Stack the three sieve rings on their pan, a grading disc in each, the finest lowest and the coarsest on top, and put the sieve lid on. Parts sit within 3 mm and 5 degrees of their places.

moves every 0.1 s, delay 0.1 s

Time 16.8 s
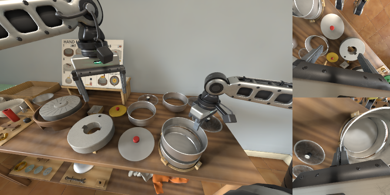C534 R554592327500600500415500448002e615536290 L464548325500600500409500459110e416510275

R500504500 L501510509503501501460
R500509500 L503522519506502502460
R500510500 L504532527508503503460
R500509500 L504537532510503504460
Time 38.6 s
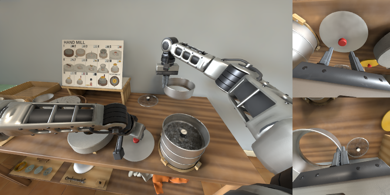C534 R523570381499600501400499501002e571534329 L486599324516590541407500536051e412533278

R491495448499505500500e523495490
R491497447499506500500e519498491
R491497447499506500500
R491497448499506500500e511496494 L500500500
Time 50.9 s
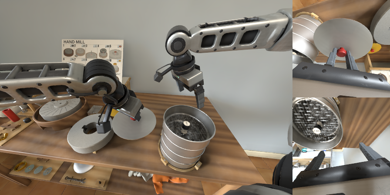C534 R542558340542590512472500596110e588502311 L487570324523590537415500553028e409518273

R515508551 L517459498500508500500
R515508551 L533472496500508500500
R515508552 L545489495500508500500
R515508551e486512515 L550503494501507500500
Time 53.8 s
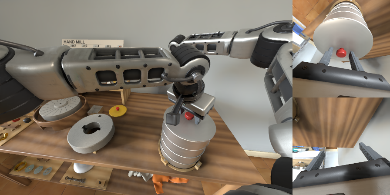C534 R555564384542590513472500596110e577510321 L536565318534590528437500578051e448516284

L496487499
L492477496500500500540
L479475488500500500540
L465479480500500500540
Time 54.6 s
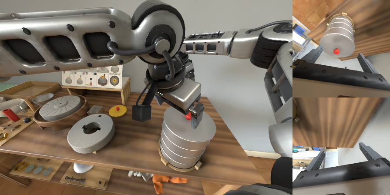C534 R555564384542590513472500596110e577510321 L518551308534590528437500578110e428509279

L455489475e457498479
L455489476e458501477
L455489476e459502474
L456490475e460504471
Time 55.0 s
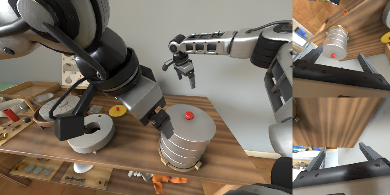C534 R555564384542590513472500596110e577510321 L498546297534589528437499578110e409508269

L456490475e462506468
L456489475e464508465
L459490477e468509465
L465492481e475509468
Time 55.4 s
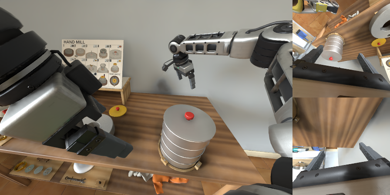C534 R555564384542590513472500596110e577510321 L479541286535589528437500578110e392510255

L479496489
hold
L500500500
hold
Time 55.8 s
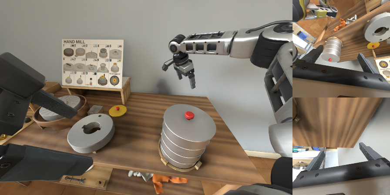C534 R555564384542590513472500596110e577510321 L469539281534590528437500578110e385513246

hold
hold
hold
hold
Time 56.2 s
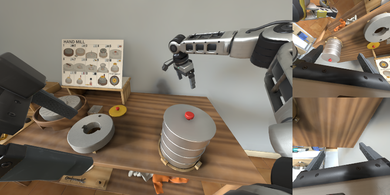C534 R555564384542590513472500596110e577510321 L469539281534590528437500578110e385513246

hold
hold
hold
hold
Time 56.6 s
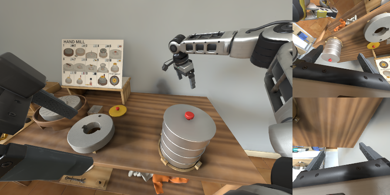C534 R555564384542590513472500596110e577510321 L469539281534590528437500578110e385513246

done
